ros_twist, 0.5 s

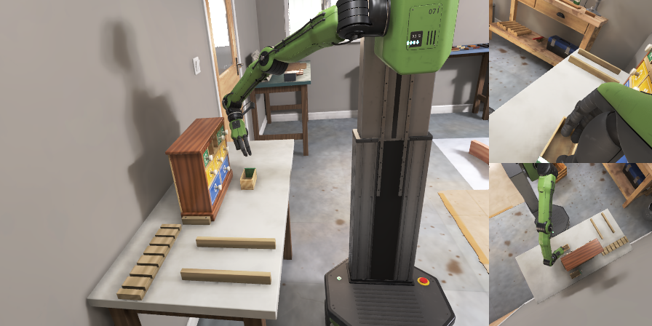R -118 -558 125, 2 20 -98, 99 10 4, 23, tips 15 28 124, 24 66 125, 6 66 126, -10 40 66. Base. Camera 1125 -312 663, -89 -19 -42, -16 98 -11

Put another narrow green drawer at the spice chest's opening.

twist: {linear: {x: 0.014, y: 0.003, z: -0.045}, angular: {x: -0.08, y: 0.05, z: -0.03}}
gripper: {position: 0.023}
thumb: {thumb_x: 0.000, thumb_y: 0.000, thumb_z: 0.000}
index: {index_x: 0.000, index_y: 0.000, index_z: 0.000}
middle: {middle_x: 0.000, middle_y: 0.000, middle_z: 0.000}
ring: {ring_x: 0.000, ring_y: 0.000, ring_z: 0.000}
cmd_vel: {linear: {x: 0.000, y: 0.000}, angular: {z: 0.000}}
